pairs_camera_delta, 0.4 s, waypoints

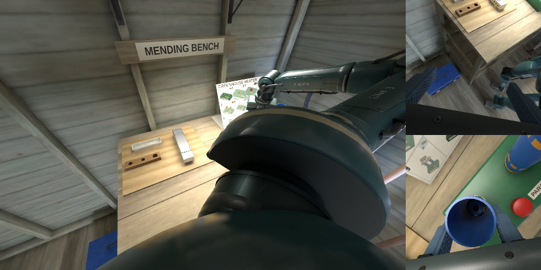R 254 -81 653, 9 51 86, 96 19 -21, 56. L -425 242 76, 23 12 97, 93 26 -26, 110. Base. Head -57 41. Camera 577, 0 -75 -66

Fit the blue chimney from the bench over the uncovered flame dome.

R: position x=+0 y=+0 z=+0 rotation rx=-0.4 ry=+0.0 rz=+0.0 grip=+12 | L: position x=+0 y=+0 z=+0
